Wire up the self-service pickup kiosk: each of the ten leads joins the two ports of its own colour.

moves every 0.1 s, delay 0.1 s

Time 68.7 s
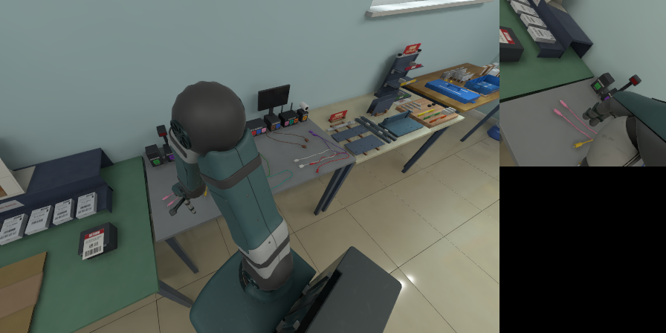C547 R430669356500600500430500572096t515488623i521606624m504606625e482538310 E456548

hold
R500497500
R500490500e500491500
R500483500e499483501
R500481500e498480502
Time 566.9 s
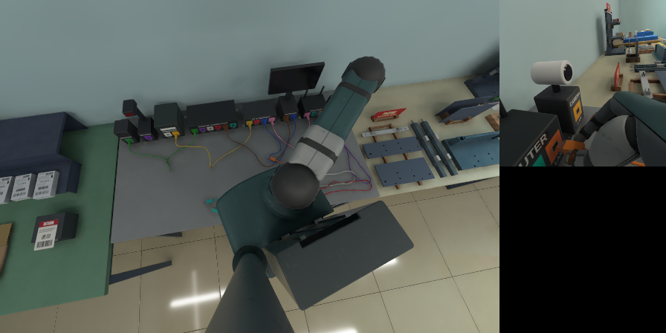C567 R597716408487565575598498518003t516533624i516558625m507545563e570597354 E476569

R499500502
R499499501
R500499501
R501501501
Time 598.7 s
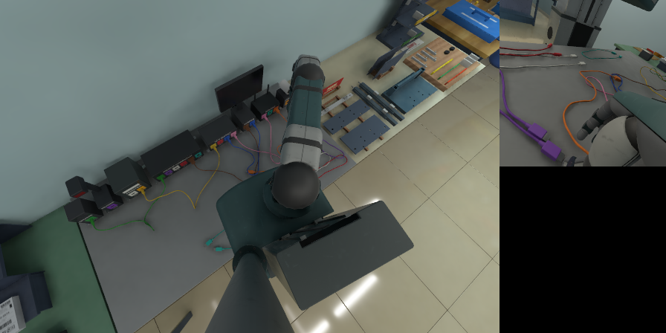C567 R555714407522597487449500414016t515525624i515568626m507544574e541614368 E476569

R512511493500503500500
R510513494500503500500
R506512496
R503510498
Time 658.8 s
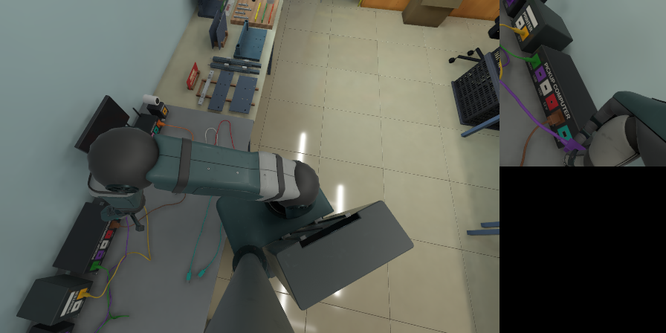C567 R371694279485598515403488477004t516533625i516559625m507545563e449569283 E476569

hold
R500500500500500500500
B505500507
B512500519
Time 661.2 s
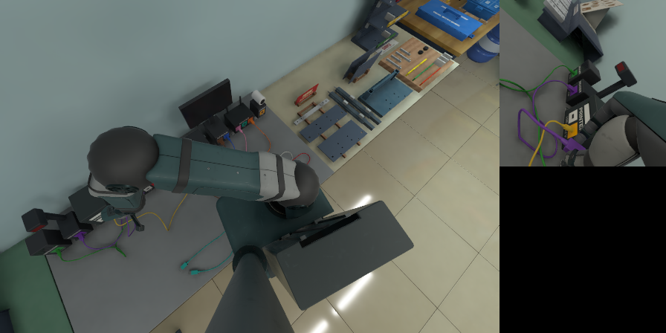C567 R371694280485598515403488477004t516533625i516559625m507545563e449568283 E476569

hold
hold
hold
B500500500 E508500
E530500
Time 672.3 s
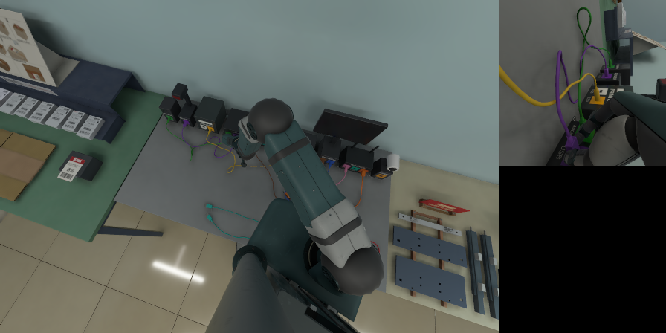C567 R476715376521576561406500533003t517533625i518558625m507545563e507589314 E531569

Rt504533485i505469483
hold
hold
R501500502
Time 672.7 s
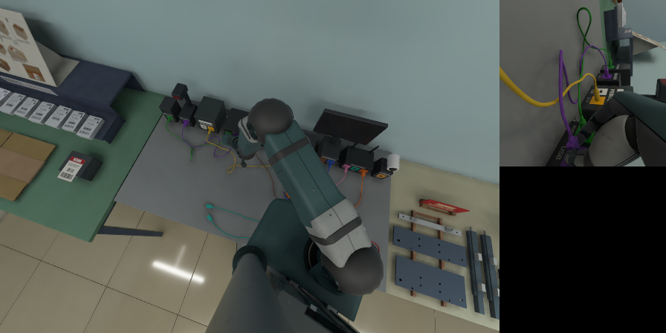C567 R476715376521576561405500533003t517533625i516558625m507545563e507589314 E531569

hold
R502500503
R502500504500501500500
R503500505
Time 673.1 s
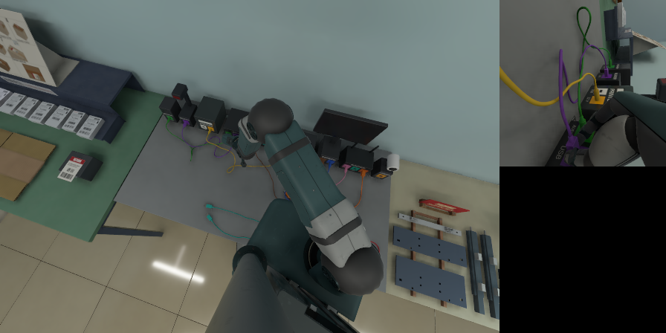C567 R476715377522576561406500533003t517534625i517558625m507545563e507589314 E531569

R503501505
R503501505
R503500506500501500500
R503500506
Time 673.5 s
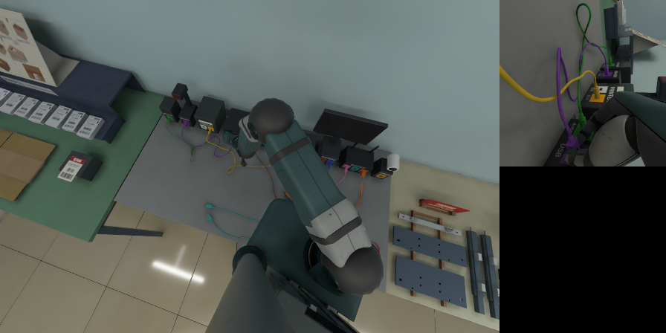C567 R476715378522576561406500533003t517534625i517558625m507545563e507589314 E531569

R502500506
R502500506
R503501506
hold
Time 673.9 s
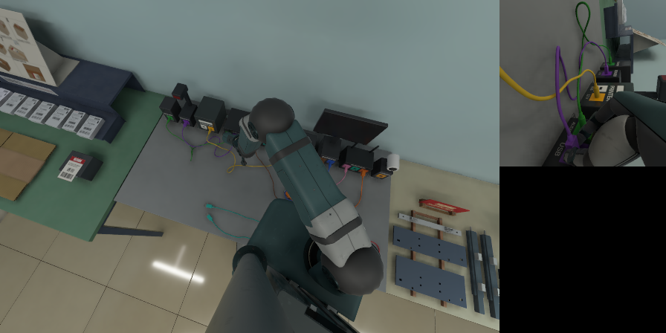C567 R477715378522576561406501534003t519534625i517558625m507545563e507589315 E531569

Rt501532485
R502501504t500529487i505471485
R501501501t499527489i504473487
R501501499500500500500t499517494i502482493
R500500499t500504499i500495499
Rt501498500i501501500
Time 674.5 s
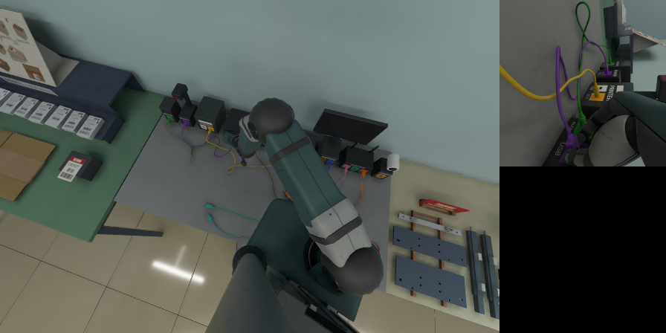C567 R476715378522576561406500534003t518534624i516559625m507545563e507589314 E531569

R501500500500500500500t501497500i501503500
Rt500495500i500505500m500500501
Rt498496500i499505500m500500502
Rt498498500m500499507
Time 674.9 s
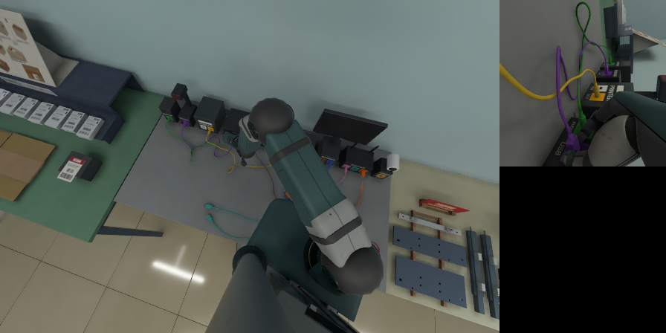C567 R476715378522576561406500534008t518530625i516563626m507545563e507589314 E531569

R500500500t498500500i499501500m500499504
R499500497m500498505
R497502487500498500500m500499504
R495502481500497500500t499506500i500494500m500500505
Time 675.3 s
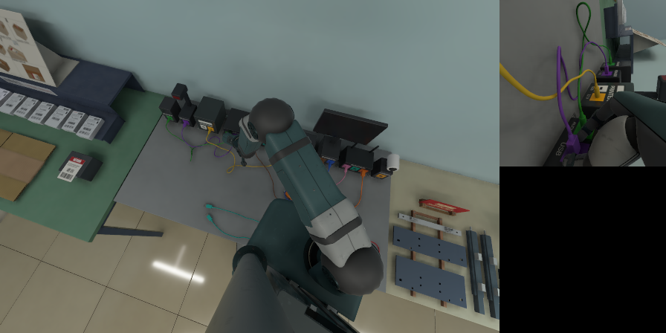C567 R476716377522576561406500534011t516528625i515566626m507543569e507589314 E531569

R497502486
Rt500506500i501493500
Rt500505500i501493500
Rt500505500i501493500
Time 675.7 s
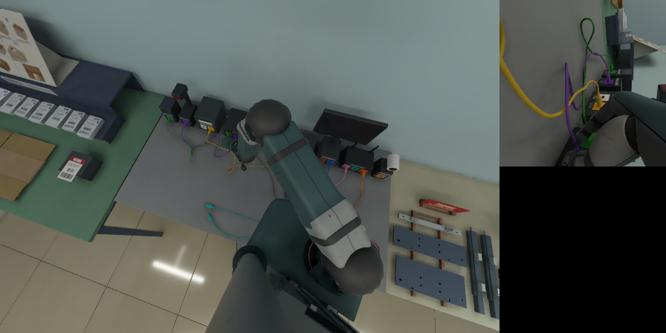C567 R475716372520576561405501531003t515534625i516560626m507543574e505589313 E531569

Rt500505499i501493499
Rt499506500i500498499
Rt500502499i501494498
Rt500510496i502486495m500500499
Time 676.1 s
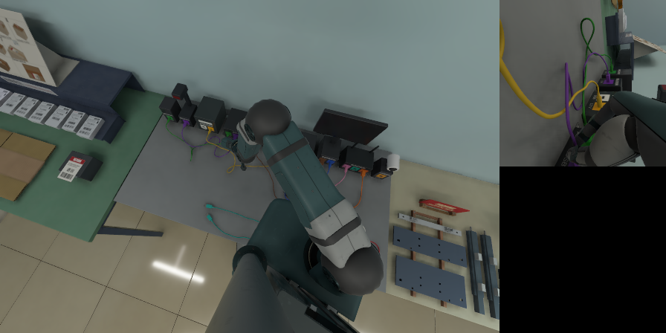C567 R475716372520576561405501531000t515538625i516556626m507543574e505589313 E531569

Rt502518493i504478492m500500497
Rt502522491i504475490
Rm500500497
Rm500500497
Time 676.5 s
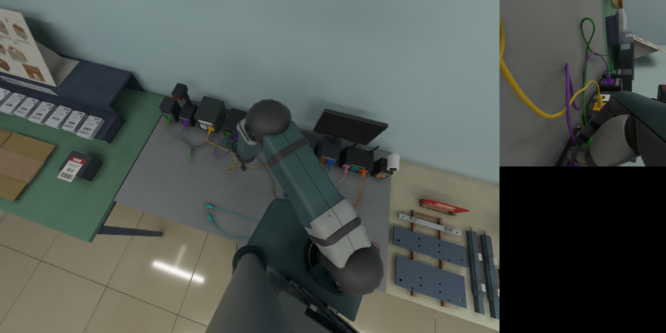C567 R475716372520576561405501531000t515539624i516554626m507543572e505589313 E531569

R500499501m500500497
R500499502i503477489m500500497
R501499503
R501499504m500500497
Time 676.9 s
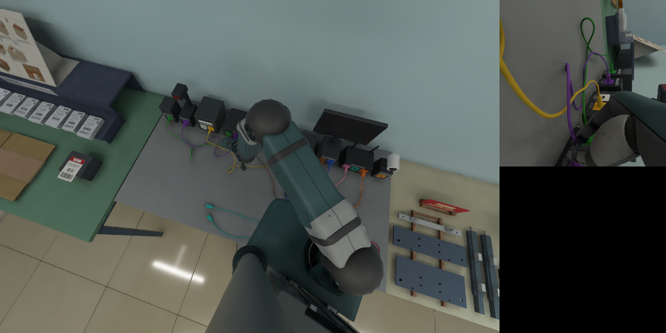C567 R475716372521576561405501531000t515539624i518553626m507543568e505589313 E531569

R502499506500501500500
R502498507
R503498508m500501498
R503497509501501501500
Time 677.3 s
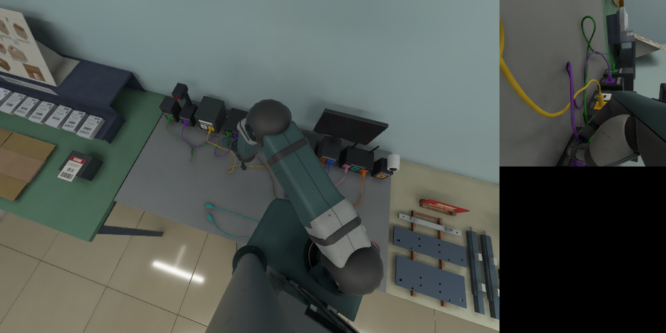C567 R476717373521577560405501532000t518542624i517550625m507543565e506589313 E531569

R503497510
R501495508
Ri503481491m500501499
R502494506
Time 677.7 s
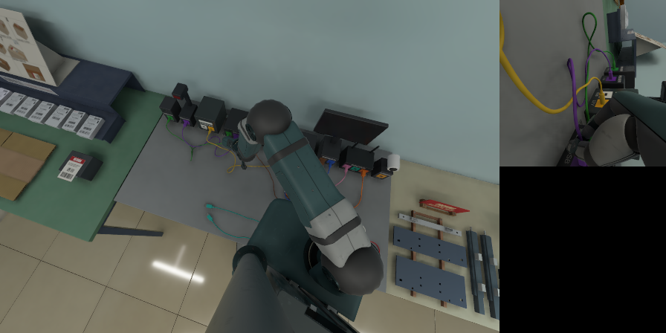C567 R476718374522577560405502532000t521545623i517550625m507544563e506590314 E531569

R504494506i503480491
R502495506
R500495506
hold
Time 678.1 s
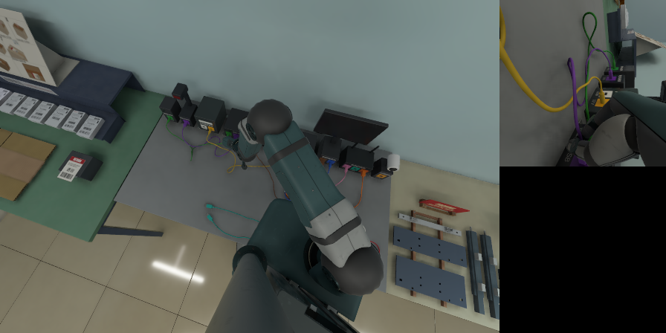C567 R477717374522577560405502532000t521545623i518552626m507545563e507590314 E531569

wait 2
R500495507
hold
R501494508
hold
R501495509
R501495510502501501500
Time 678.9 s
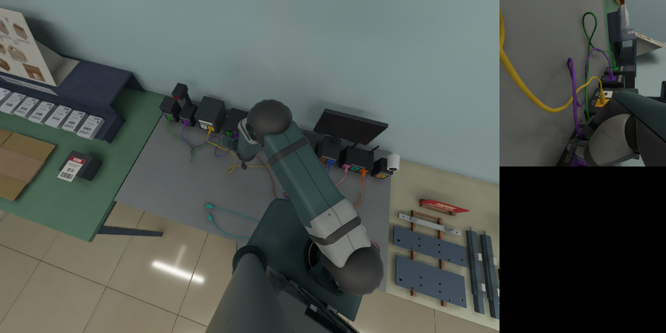C567 R477717374522577560405502532000t521545623i518552626m507545563e507590314 E531569

R502494510
R502494511
R502494512
R501494512
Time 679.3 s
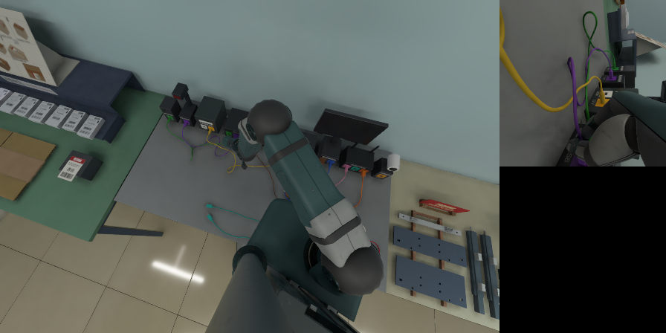C567 R477718374522577560405502532000t522545623i518551626m507545563e507590314 E531569

R500494512
R502494511
R505494510
R504494510
R502494511
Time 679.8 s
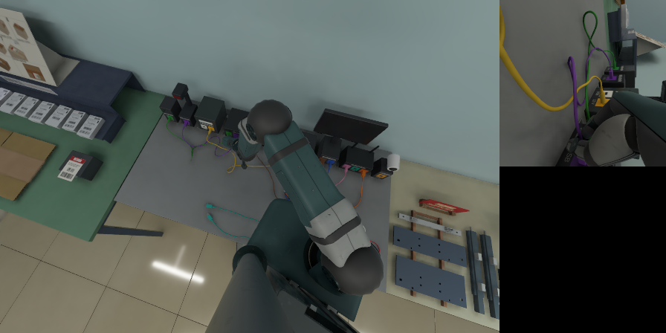C567 R477718375522577560405502532000t522545623i518551626m507545563e507590315 E531569

hold
hold
R500494505
R499494500501500501500t496514494
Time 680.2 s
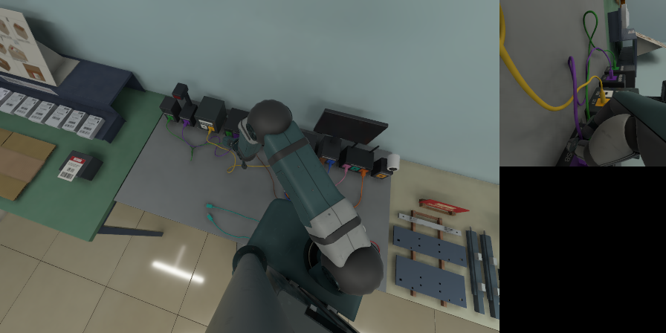C567 R477718375522577560405502532000t522545622i518552626m507545563e507590315 E531569

R499494499t495507497i501486494m500499503
R499494500501500501500t494493501i499502499m500498507
Rt493483502i498514500m500499506
R499494502t494484501i497517500m500499508
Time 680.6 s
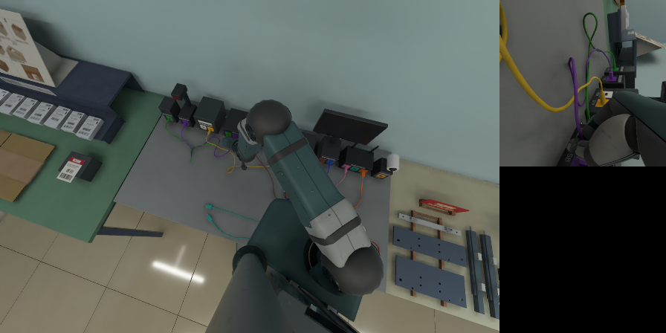C567 R476718373522577560405502532000t521544623i517553626m507544566e506590313 E531569

R498494503t496488501i497515500m499500506
Rt499495500i497513500m500500502
Rm500501501
Ri500499500
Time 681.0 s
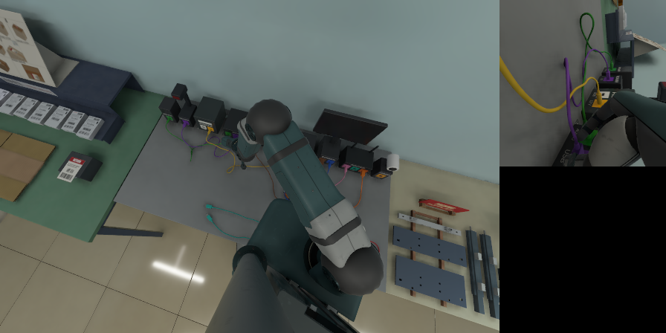C567 R475716374521576561405501532013t515528624i515568625m506543573e506589313 E531569

Ri501496500
R501500499
R500497498
R499494496500499500500
